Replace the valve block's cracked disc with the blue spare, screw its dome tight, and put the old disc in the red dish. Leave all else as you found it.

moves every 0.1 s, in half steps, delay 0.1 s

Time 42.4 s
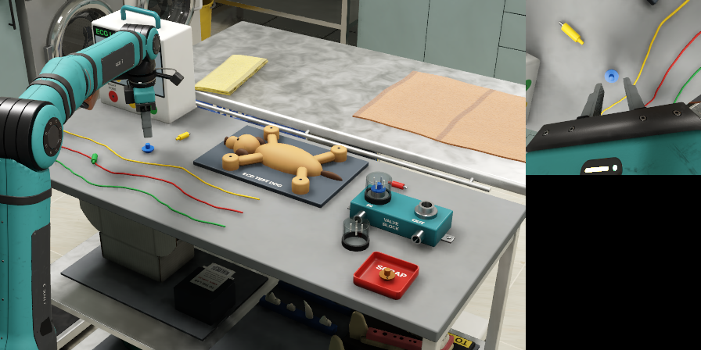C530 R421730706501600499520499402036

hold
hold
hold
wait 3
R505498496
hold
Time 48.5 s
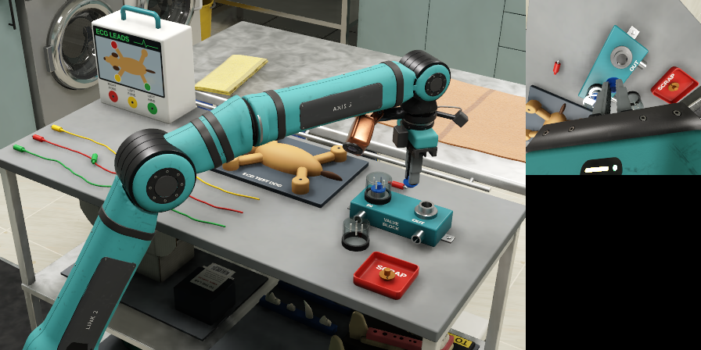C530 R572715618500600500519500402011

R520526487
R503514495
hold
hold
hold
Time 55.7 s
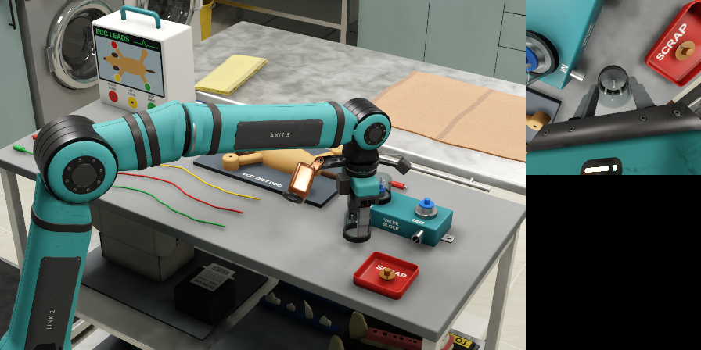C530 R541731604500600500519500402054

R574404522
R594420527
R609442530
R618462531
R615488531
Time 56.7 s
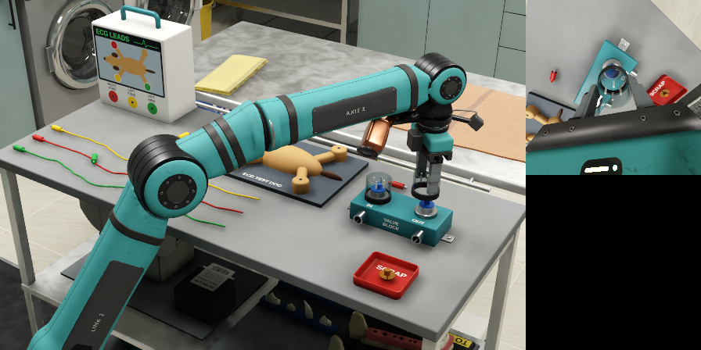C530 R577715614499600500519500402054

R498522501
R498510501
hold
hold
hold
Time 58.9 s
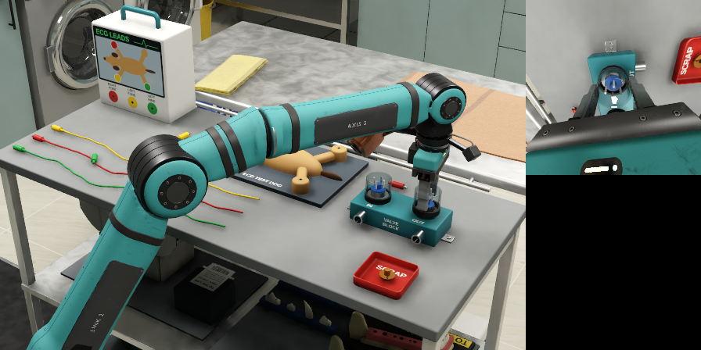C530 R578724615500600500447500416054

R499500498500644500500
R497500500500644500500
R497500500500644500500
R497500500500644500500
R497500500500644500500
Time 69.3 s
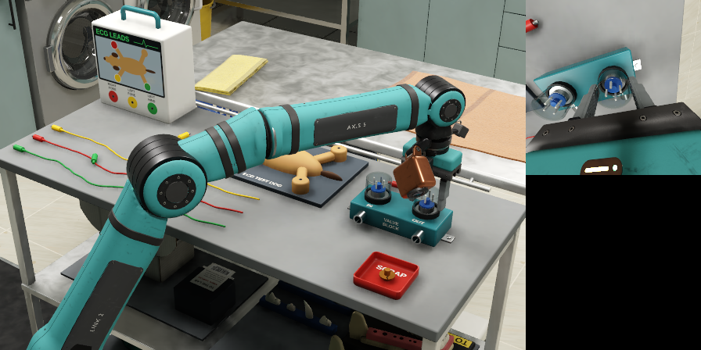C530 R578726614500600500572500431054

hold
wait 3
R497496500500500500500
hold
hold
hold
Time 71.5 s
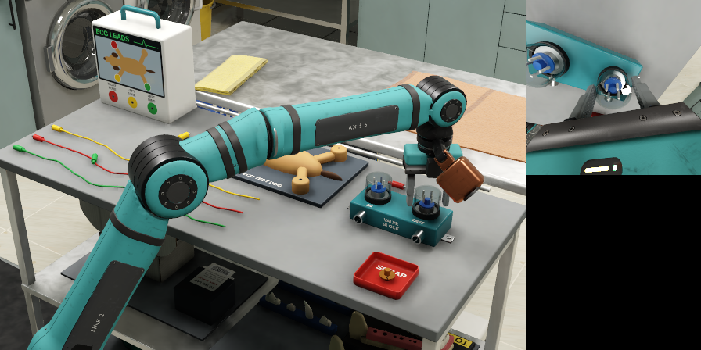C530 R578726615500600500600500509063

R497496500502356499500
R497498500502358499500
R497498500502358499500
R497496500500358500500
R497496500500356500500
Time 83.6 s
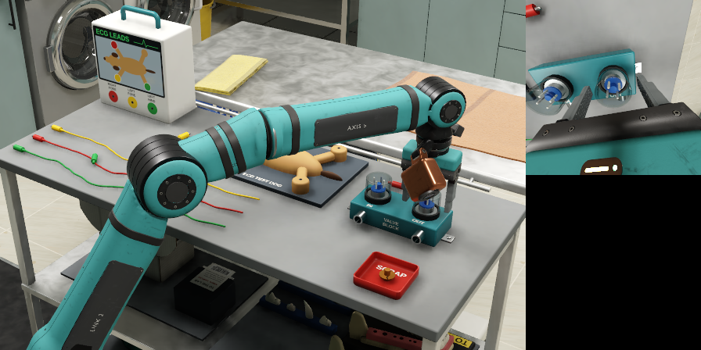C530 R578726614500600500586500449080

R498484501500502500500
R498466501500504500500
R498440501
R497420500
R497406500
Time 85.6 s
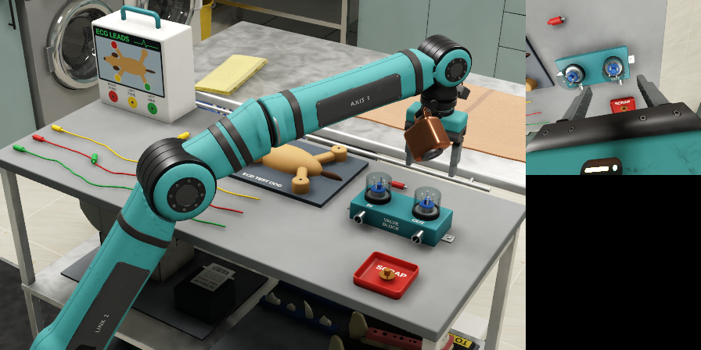C530 R578705614500600500585500448080

done
